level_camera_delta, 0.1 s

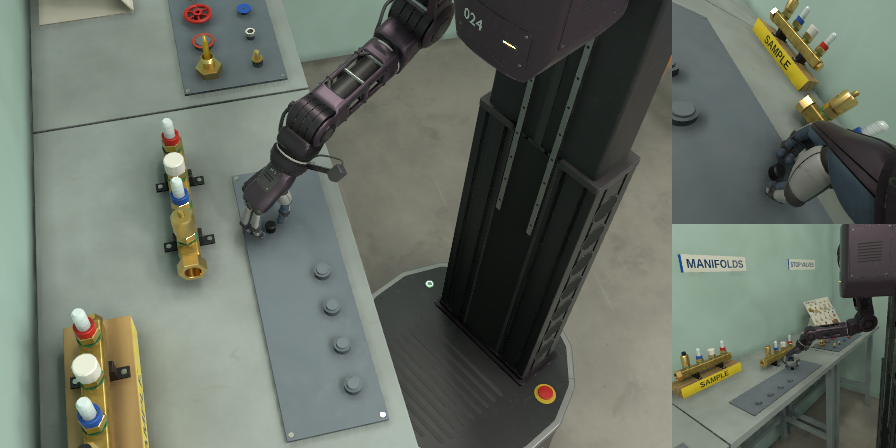R -106 1102 816, -1 100 0, -80 -1 -60, 30, tips 13 18 104, 20 61 105, 5 61 105, -8 34 56, -18 33 51. Base. Camera 1123, 0 80 60, 100 0 0

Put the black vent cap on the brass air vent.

R500500500500500500491t500505500i500495500m500496500r499500500l501500500 B500500500
